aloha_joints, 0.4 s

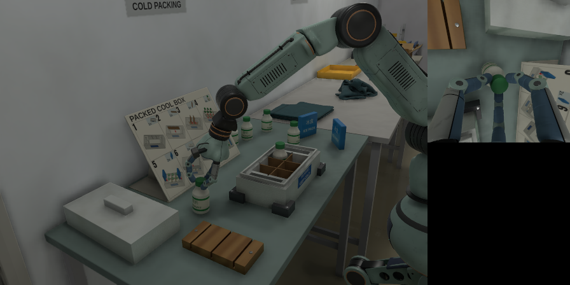R joints -36 25 91 -15 34 75, 499 353 103, 33 19 -92, 84 -51 19, 28, tips 0 -22 146, 19 11 146, -19 11 146. Torso joints 147. Base. Camera -36 1012 566, 55 -75 -38, -82 -57 -6
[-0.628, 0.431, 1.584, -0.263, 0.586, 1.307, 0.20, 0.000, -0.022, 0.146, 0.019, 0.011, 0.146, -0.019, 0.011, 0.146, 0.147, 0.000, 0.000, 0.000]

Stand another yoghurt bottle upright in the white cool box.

[-0.634, 0.385, 1.553, -0.254, 0.672, 1.329, 0.09, 0.000, -0.012, 0.142, 0.008, 0.005, 0.141, -0.008, 0.004, 0.141, 0.147, 0.000, 0.000, 0.000]
